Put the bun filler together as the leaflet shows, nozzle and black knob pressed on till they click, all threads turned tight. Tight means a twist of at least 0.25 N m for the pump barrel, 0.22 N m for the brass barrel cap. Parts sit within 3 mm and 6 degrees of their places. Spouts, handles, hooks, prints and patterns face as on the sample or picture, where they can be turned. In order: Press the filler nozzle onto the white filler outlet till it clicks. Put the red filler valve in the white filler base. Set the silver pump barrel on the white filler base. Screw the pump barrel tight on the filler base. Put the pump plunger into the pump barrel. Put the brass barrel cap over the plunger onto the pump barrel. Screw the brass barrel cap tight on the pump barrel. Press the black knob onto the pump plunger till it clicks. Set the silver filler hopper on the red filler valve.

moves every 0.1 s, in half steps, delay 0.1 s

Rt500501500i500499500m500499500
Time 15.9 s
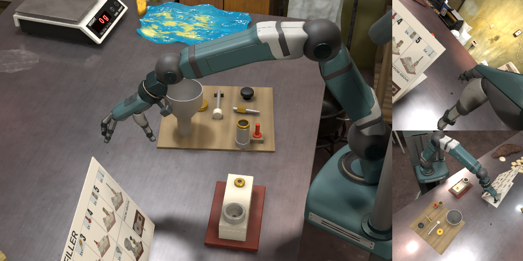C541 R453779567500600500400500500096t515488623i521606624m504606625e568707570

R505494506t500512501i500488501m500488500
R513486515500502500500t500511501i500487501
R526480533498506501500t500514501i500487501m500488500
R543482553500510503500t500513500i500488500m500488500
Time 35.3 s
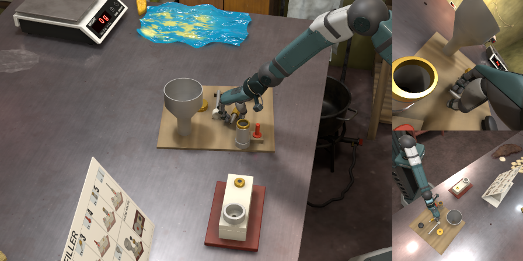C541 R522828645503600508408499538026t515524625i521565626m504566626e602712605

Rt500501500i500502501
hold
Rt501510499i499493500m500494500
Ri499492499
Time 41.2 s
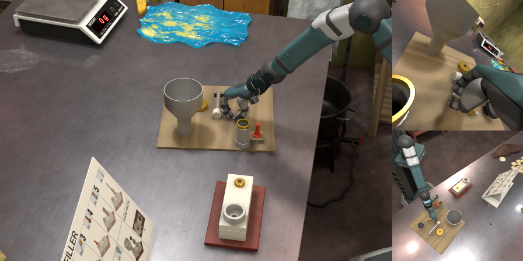C541 R524828648496600494419500559024t515527624i521566626m504566626e603711606

R511502515499508503500
R512502517497508503500
R511502515499508503500
R508502510
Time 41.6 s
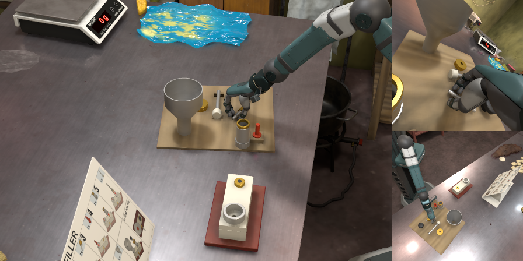C541 R525828651494600493422499563024t515527624i521566626m504566626e604711607

hold
hold
hold
Rt500504500i500493499m500494499
hold
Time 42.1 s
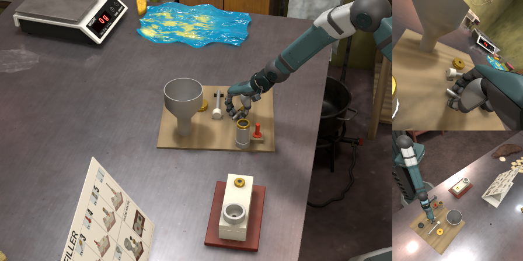C541 R526828652493600493423499564022t515528624i521565626m504565626e604711608

Rt500504501i500494500m500494500
Rt500504500i500496500m500495500
Rt500504500i500496500m500495500
Rt500505500i500495500m500495500
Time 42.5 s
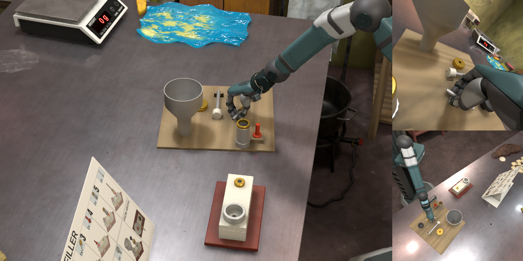C541 R526828652493600493423499564010t516533625i521557625m504558625e604711608

Rt500501500i500495500m501500500
Rt500504499i500498499m500499499
Rt501513496i500494497m500496498
Rt502521492i499490495m500493497
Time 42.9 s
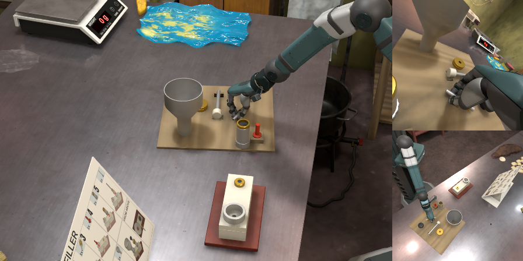C541 R526828652493600493423499564009t515533625i521555626m504557625e604711608

Rt502522491i499487494m501492496
Ri499486494m501492496
hold
Rm500492497
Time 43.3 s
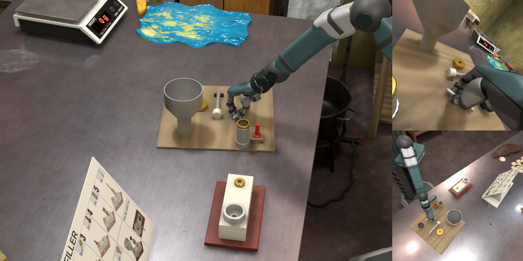C541 R526828652493600493423499564005t516535624i521555625m504557625e604711608

hold
R500496500
R500488500
R500484500
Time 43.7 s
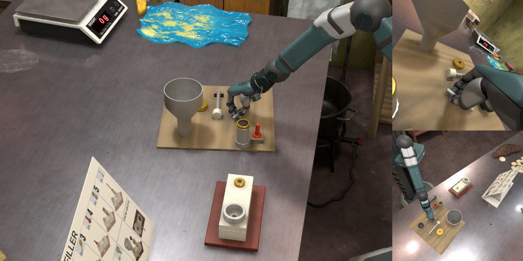C541 R526828652493600493423499564006t516535624i522555625m504557625e604711608

R500484500
R500486500
hold
hold
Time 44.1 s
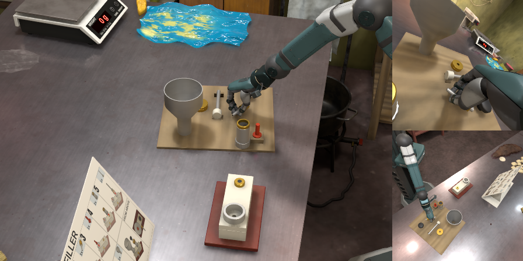C541 R526825652493600493423499564006t516535624i522555625m504557625e606709607

hold
R501484497499500498500
R502468493499498498500
R504456482501494496500
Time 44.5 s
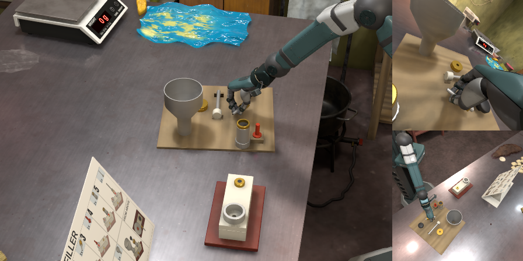C541 R526822651494600493423500564006t516535624i522555625m504557625e606708607

R504452469502488493500
R507446453503482490500
R511442439504476486500
R512438430503474484500
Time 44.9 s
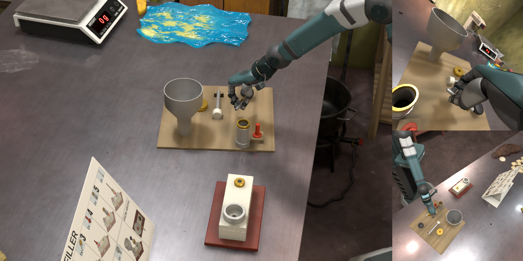C541 R528812643500600494417503555006t516535624i522555625m504557625e611702602

R512442428503472484500
R513446426503470484500
R514452423505468484500
R514460422505468484500
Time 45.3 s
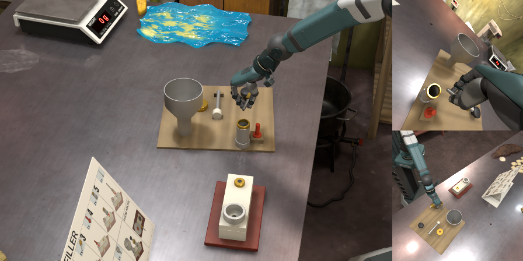C541 R531800629512599499408512537005t516535624i522555625m504557625e617693593

R512468422503468484500
R512478422504468486500
R514484422504466486500
R514490423504466486500m501491495
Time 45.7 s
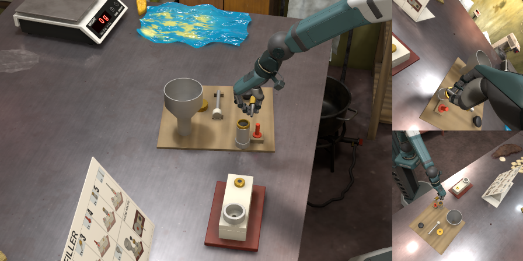C541 R535794613522597507403521514005t516535624i522555625m504557625e622689586

R513496426504468486500
R513498426504468486500
R513500426504466488500
R514504428504466488500
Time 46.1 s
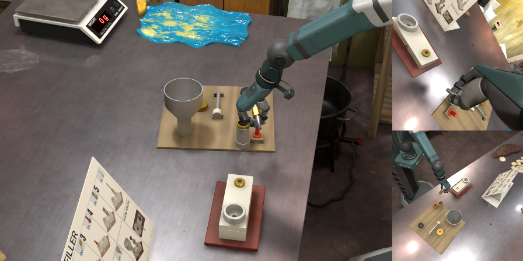C541 R538793598529594516405530491005t516535624i522555625m505556625e623687581

R514508428504466488500
R514510428504466488500
R514510430504466488500
R514512430502468489500
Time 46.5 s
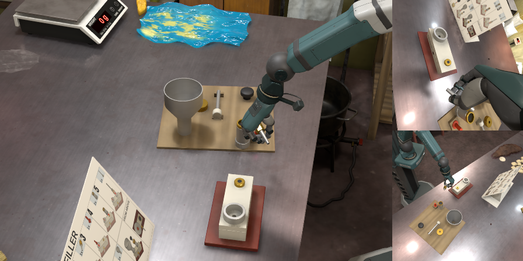C541 R542794581531591528415540465005t516535624i522555625m505556625e623687575

R514516430502468489500
R515518432503466490500t503521492m500492496
R515520432503466490500
R515522432503466490500
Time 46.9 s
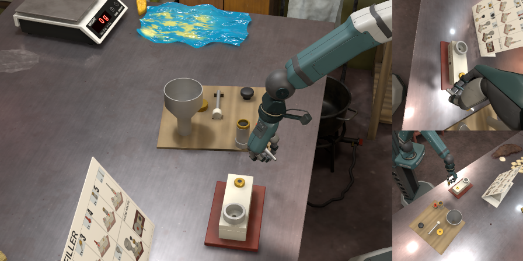C541 R545798567530587539429547447005t517535624i522555625m505556625e620688570

R514522434503466490500
R513520439503468490500
R514518447504472492500
R510514461503480495500
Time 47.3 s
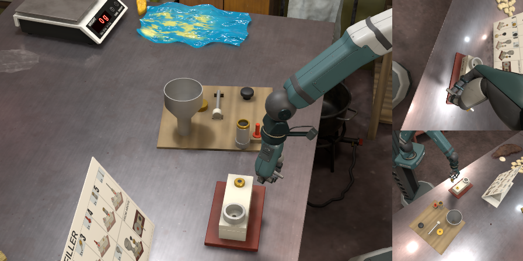C541 R547802556526585547445553435005t517535624i522555625m505556625e618690565

R506510475501486497500
R504504486
hold
hold
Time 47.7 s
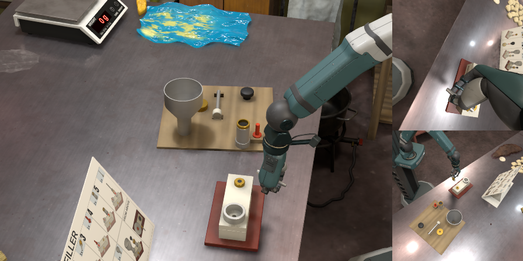C541 R548804551523584549452554431005t517535624i522555625m505556625e617691562

hold
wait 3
R501510496501496497500
R503522490503490495500
R505536484504482492500
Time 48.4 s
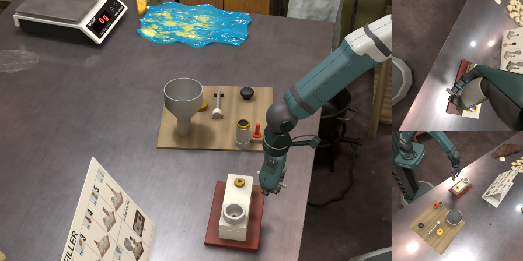C541 R549806551523583551455555430005t517535624i522555625m505556625e615692562

R507546478503476490500
R510556473503472490500
R509560471502470489500
R506558475502472489500
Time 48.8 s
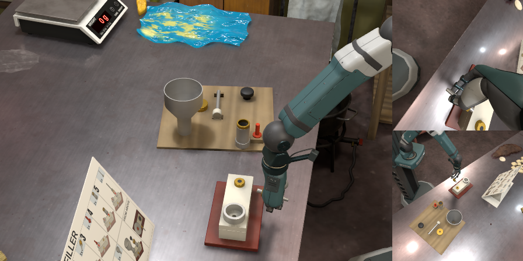C541 R550816546519581556472559425005t517535624i522555625m505556625e610697558

R498550482503476490500
R489534491501484496500
R480518498
R485506501
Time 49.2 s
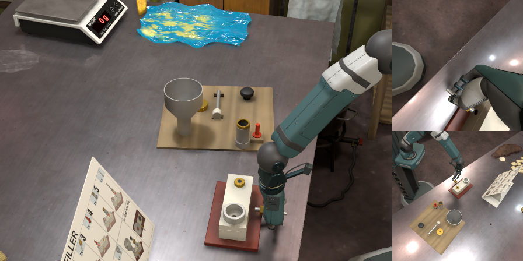C541 R549825543515579560487562422005t517535624i522555625m505556625e603704554

R496502501500500500500
hold
R500498500
hold
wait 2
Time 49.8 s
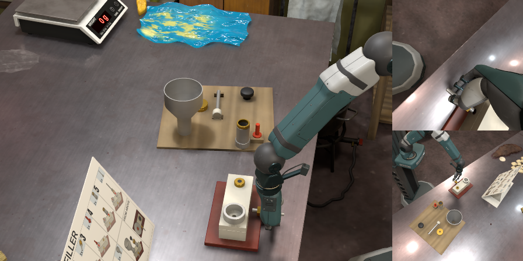C541 R548825543515579560487562422005t517535624i522555625m505556625e601705554

hold
R498500501
R496498501
R492496503
R490496501
R490498501
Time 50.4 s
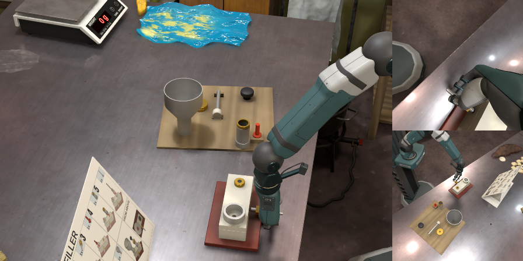C541 R546825544515579560487562422005t517535624i522555625m505556625e601706554

R490500501
R486500503
R500500500500500500500
hold
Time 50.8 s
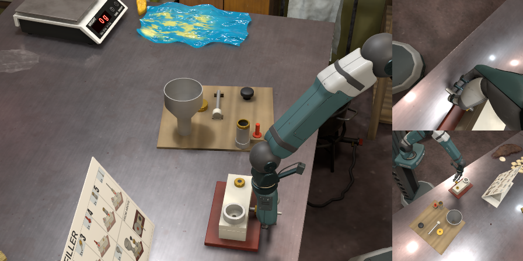C541 R545825544515578560487562423005t519535624i522555625m505556625e600707554

hold
Rt500520492
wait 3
R501500497
R503502497
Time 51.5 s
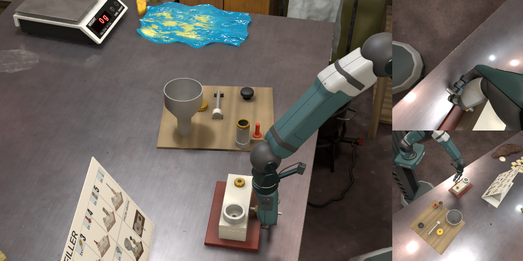C541 R546825544515579560487562422005t518535624i522555625m505556625e600706554

hold
R498500501t499520492
R494500502
R490500501
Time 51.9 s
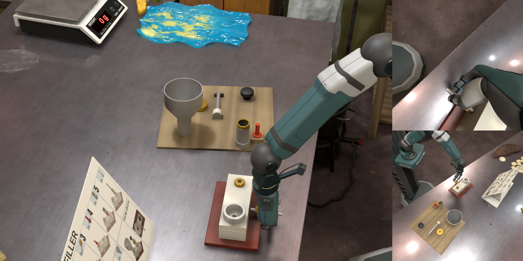C541 R545825543515578560487562422005t518535624i522555625m505556625e600707554

R488500502
R488500502501502502500
R488498502
R485498501
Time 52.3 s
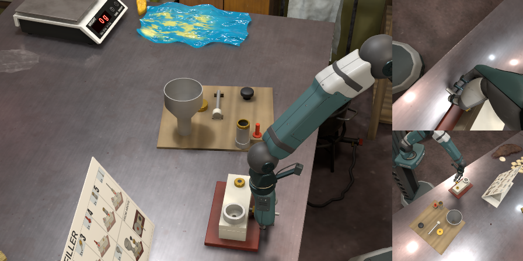C541 R544825544516579560486562423005t518535624i522555625m505556625e599707554

R488498502
R502500499500500500500
Rt497520493
hold
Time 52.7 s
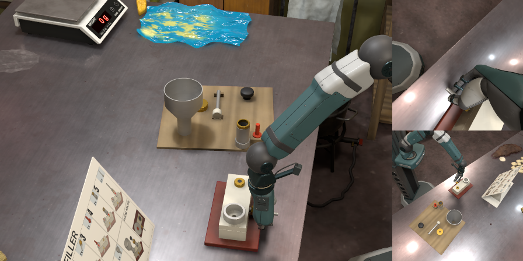C541 R543825544516579560486562423005t518535624i522555625m505556625e599708554

R500498500
hold
hold
R496498499
R492498501
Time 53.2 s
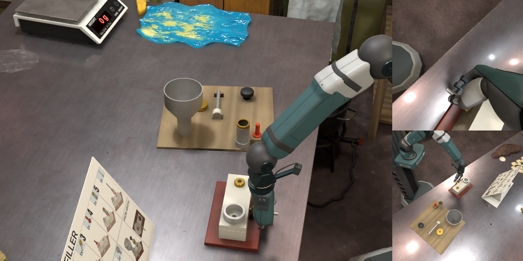C541 R543825544516579560486562423006t517535624i522555625m505556625e599708554

R490498501
R488498502
R486500503499500503500
R485500501
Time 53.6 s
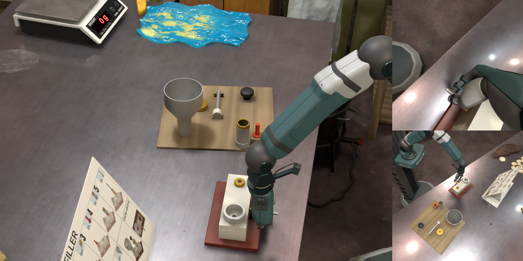C541 R543825544516578560486562423006t518535624i522555625m505556625e599708554

hold
hold
R498500501500500500500
hold
